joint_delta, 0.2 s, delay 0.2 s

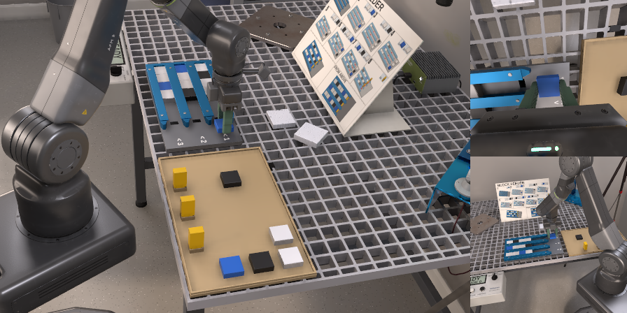R joints -11 41 95 0 44 37, 521 19 903, -1 -1 -100, -44 -90 1, 39. Torso joints 482. Camera -274 -863 1771, 53 56 -63, 76 -65 6

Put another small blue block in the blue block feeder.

R490508492504498507462
